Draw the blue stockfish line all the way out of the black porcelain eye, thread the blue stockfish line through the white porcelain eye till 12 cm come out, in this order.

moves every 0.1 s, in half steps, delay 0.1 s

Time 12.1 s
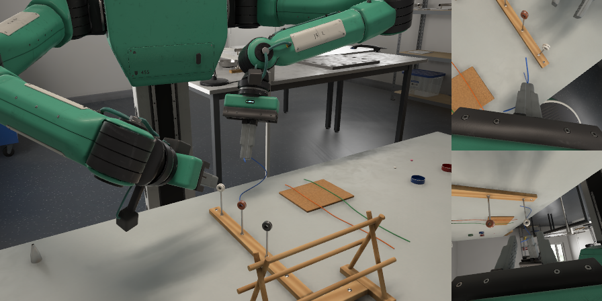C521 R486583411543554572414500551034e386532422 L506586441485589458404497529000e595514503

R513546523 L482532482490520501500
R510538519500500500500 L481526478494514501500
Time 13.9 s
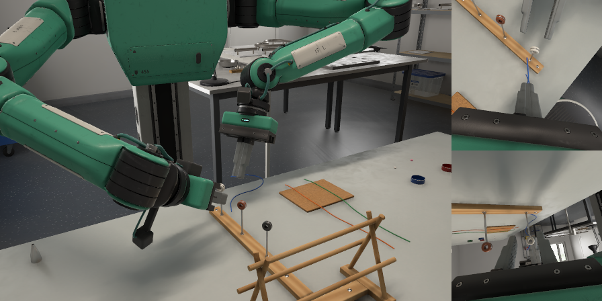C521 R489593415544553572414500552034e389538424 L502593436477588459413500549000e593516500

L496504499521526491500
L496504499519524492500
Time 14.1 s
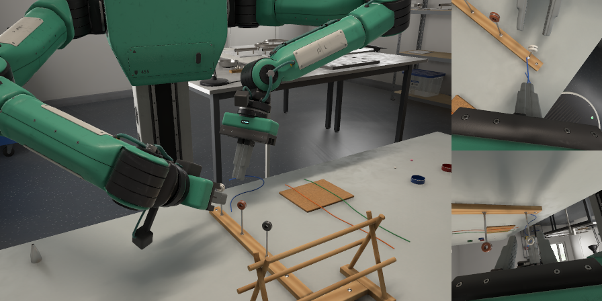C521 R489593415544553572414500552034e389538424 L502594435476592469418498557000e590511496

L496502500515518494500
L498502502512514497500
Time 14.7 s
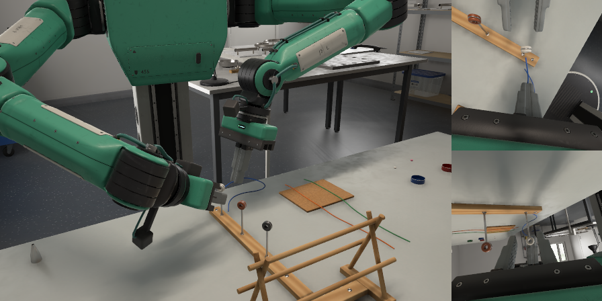C521 R489593415544553572414500552034e389538424 L501595435477596483426494567000e587510492

hold
R501498506 L498494498
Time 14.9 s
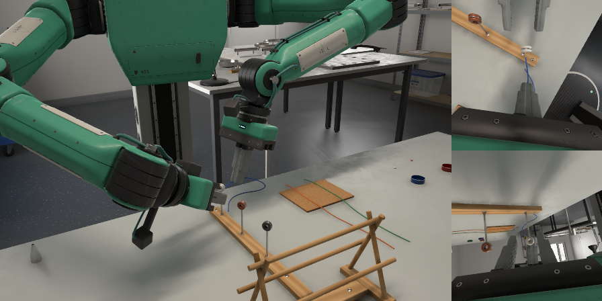C521 R489593415544553572414500552034e389538424 L501595435476596483426494567000e587510493

R503500510 L496490497
R503500512 L493490495
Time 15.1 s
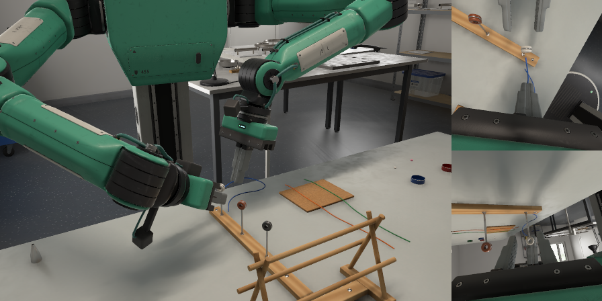C521 R489593416544553572414500552034e389538424 L501594435476596483426494567000e587509492

R503500512 L493496493
R501500510 L493498491
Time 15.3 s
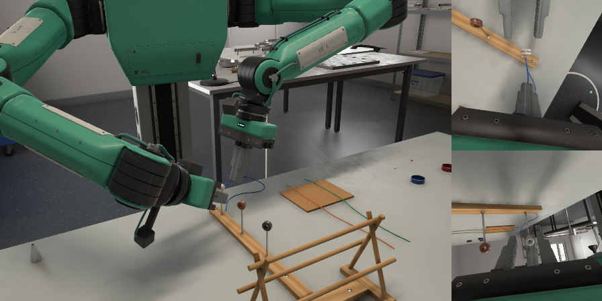C521 R490593417544553572414500552034e389538424 L501594434476596483426494567000e587509492

R501500510 L493498489
L490496485
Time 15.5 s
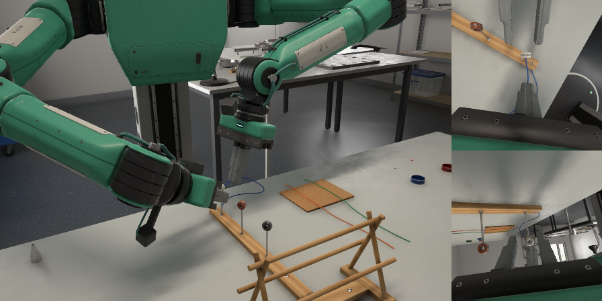C521 R490593418544553572414500552034e388539424 L500594433476596483426494567000e586509491

L488494481
L487494477
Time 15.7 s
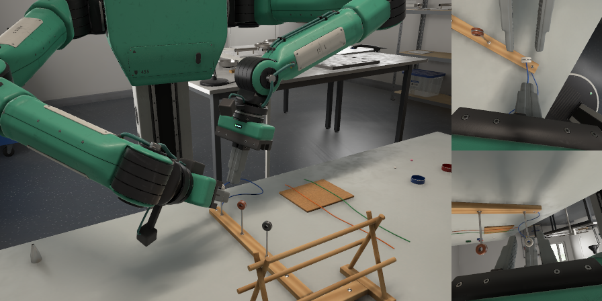C521 R490593418544553572414500552034e388539424 L499594431476596483426494567000e585509490

L487494477
L490496481
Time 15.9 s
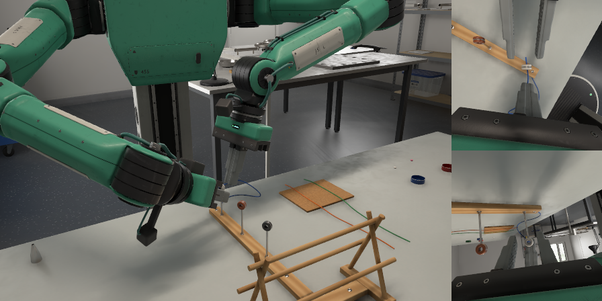C521 R490593418544553572414500552034e388539424 L497593428476596483426494567000e582510487

L492496487
L495496495
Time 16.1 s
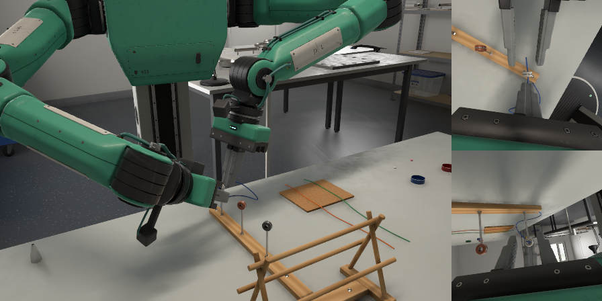C521 R490593418544553572414500552034e388539424 L496593426476596483426494567000e581510486

hold
hold
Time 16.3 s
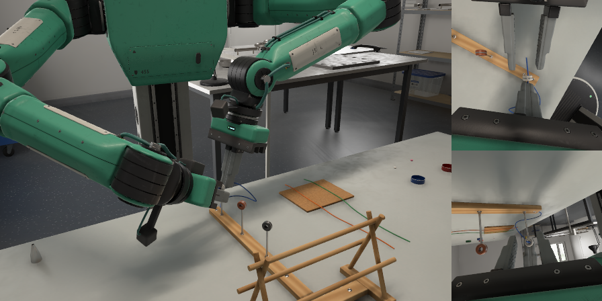C521 R490593418544553572414500552034e388539424 L496593425476596483426494567000e581510486

hold
R500498502500500500466
hold
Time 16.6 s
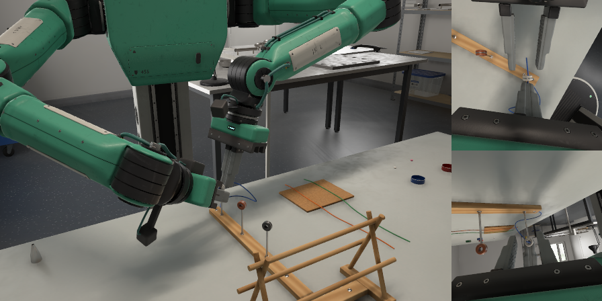C521 R490593418544553572414500552034e388539424 L496593425476596483426494567000e581510486

hold
hold
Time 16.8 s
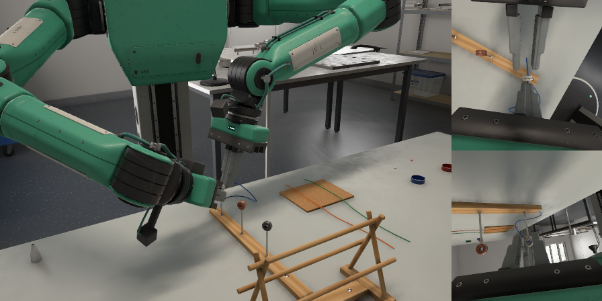C521 R490593418544553572414500552000e388539424 L496593425476596483426494567000e581510486

hold
hold
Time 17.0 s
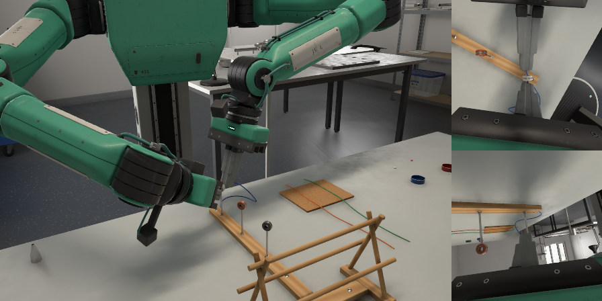C521 R490593418544553572414500552000e388539424 L496593425476596483426494567000e581510486

L500498502500500500522
hold
hold
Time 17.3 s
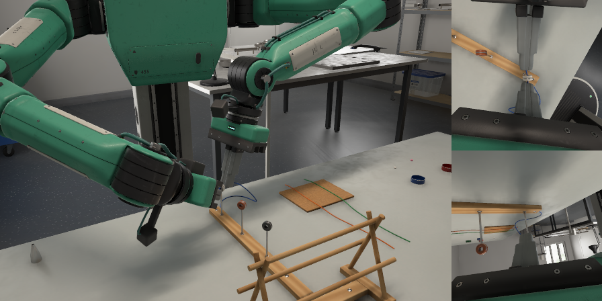C521 R490593418544553572414500552000e388539424 L496593425476596483426494567001e581510486

hold
R496498499498500502500e506502499 L501494506e500492500
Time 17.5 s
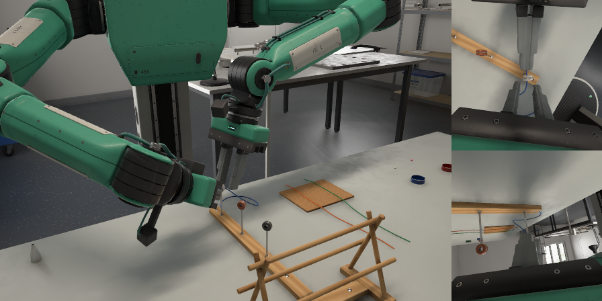C521 R490593418544553572414500552000e388539424 L496592425476596483426494567022e581510486

R491500489495500505500e504490498 L505484511
R483502476487500508500 L511466521500500500505
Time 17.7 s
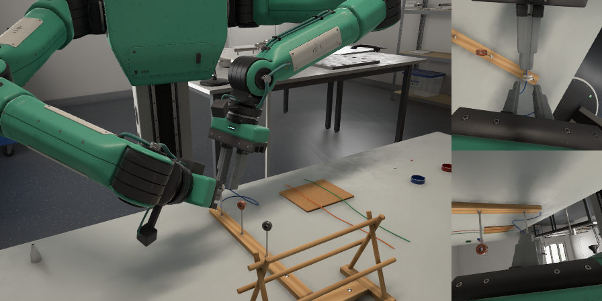C521 R490593418543554572414500552000e388538423 L497592426476596483426494567022e581508487

R475504463479500511500 L518450532
R471514459474500515500 L523438539500500500508
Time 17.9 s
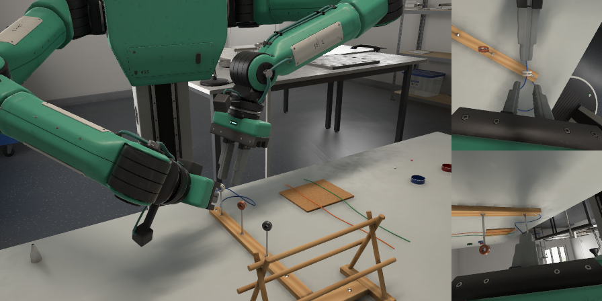C521 R488594415542558570414500552000e388536423 L497589427476596483426494567023e583507488

R473528461474500515500 L524436543
R480538466476500515500 L521444538
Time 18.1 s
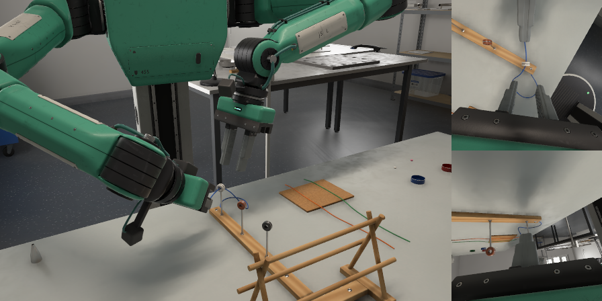C521 R485596410538568563414500552000e387532422 L501581432476596483426494567031e588502494

R483546474478500515500 L513460527
R488542481479500513500 L508476515
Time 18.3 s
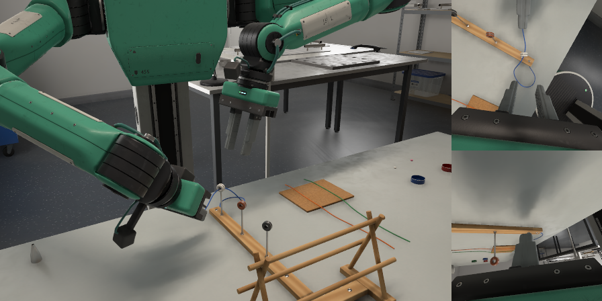C521 R483601406534575557414500552000e388531422 L503576436476596482426494567031e590499497

R491532489485500508500 Le500490502
R495518495491500505500
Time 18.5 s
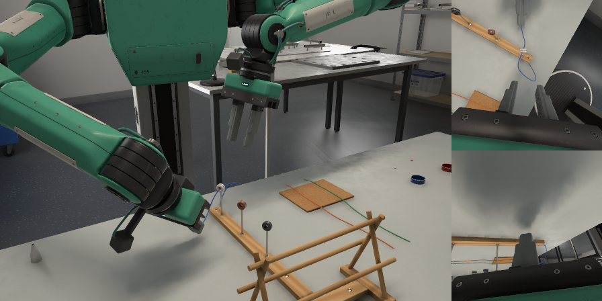C521 R481605404531580552414500552000e388531422 L503574437476596483426493567031e591498498

R498506498 L498498502
hold
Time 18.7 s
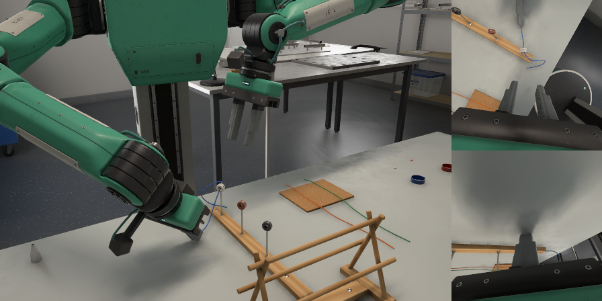C521 R481607404530582550414500552000e389531422 L503574437476596483426494567031e591498498

R498498502
hold
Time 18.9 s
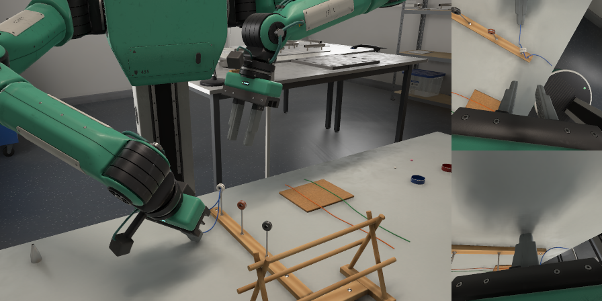C521 R481607403529582549414500552000e389531422 L503574437476596483426493567031e591498498

R498498502500500500528
hold
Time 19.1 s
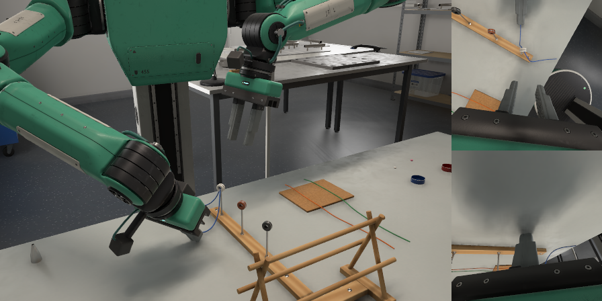C521 R481607403529582549414500552000e389531422 L503574437476596483426493567031e591498498

hold
hold
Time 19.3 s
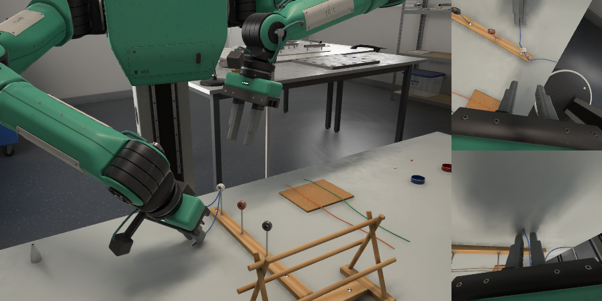C521 R481607403529582549414499552028e389531422 L503574437476596483426493567031e591498498

R498494502
R498484498
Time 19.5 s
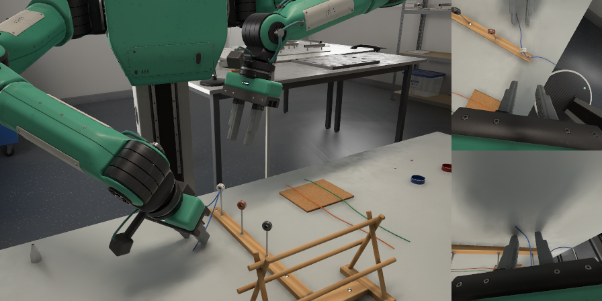C521 R481607403529582549414499552028e389531422 L503574437476596483426493567031e591498498

R495468495
R491444491
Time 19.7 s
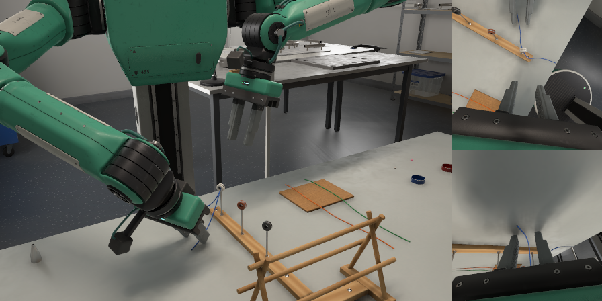C521 R481605403529582549414500552028e388530421 L503574437476596483426493567031e591498498

R488424487500500500504
R488414483e487454496
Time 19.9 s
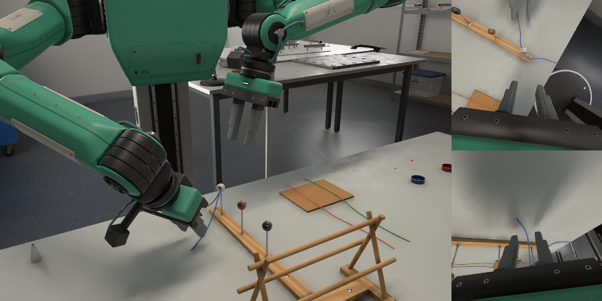C521 R480598402529582549414500552028e386526421 L503574437476596483426493567031e591498498

R488422485e495458495
R493442489500500500500
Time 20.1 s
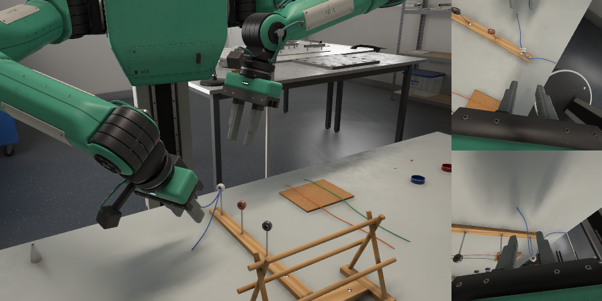C521 R478589400530582549414500552032e385521420 L503574437476596483426493567031e591498498

R495464495
R496484499
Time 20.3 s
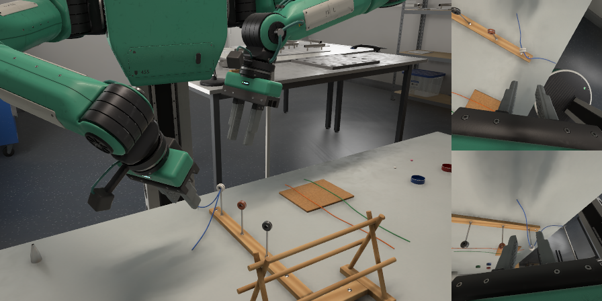C521 R478585399530582549414500552032e384519420 L503574437476596483426493567031e591498498

hold
hold
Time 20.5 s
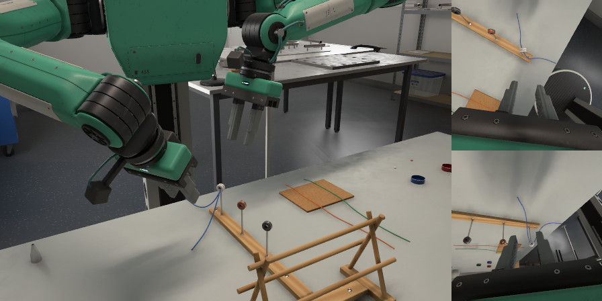C521 R478583398530582549415500552032e384519420 L503574437476596483426493567031e591498498

hold
hold
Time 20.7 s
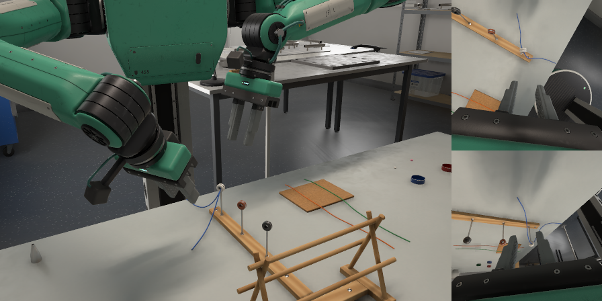C521 R478583398530582549415500552032e384519420 L503574437476596483426493567031e591498498

hold
hold
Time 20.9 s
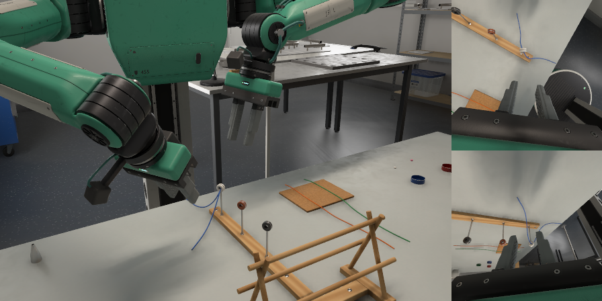C521 R478583398530582549415500552032e384519420 L503574437476596483426493567031e591498498

hold
hold
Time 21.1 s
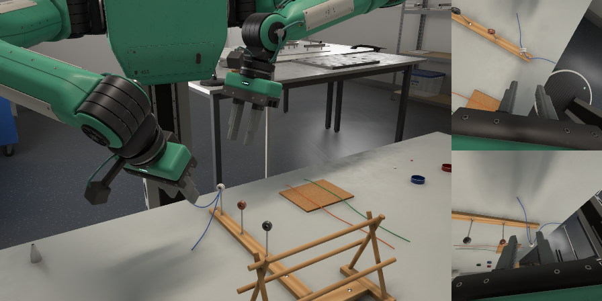C521 R478583398530582549415500552032e384519420 L503574437476596483426493567031e591498498

hold
hold
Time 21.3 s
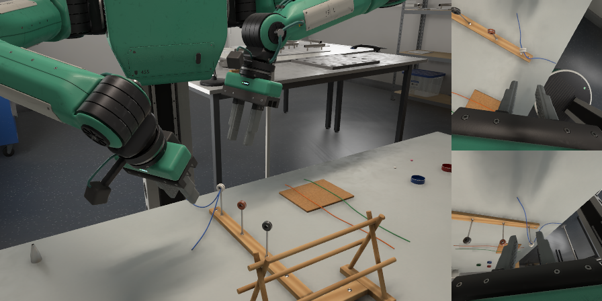C521 R478583398530582549415500552032e384519420 L503574437476596483426493567031e591498498

done
